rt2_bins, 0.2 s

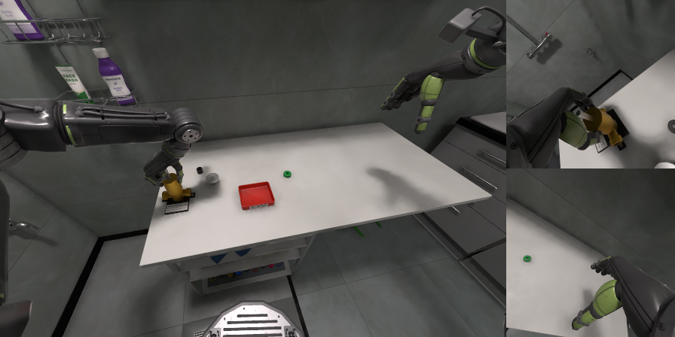R 474 -365 306, 0 0 -100, 100 0 0, 96, tips 15 -12 123, 21 106 124, 4 106 125, -13 107 122, -28 104 102. L 471 254 95, 0 0 -100, 11 -99 0, 40, tips 16 -19 124, 24 -75 125, 6 -73 125, -10 -42 56, -22 -42 51. Camera 104 -3 493, 72 -1 -69, -2 -100 0

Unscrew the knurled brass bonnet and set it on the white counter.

0 128 128 128 128 128 128 0 128 128 128 128 128 128 128 128 128 128 128 128 128 128 128 129 128 128 127 128 168 188 128 128 128 128 128 128 128 128 128 128 128 128 128 128 128
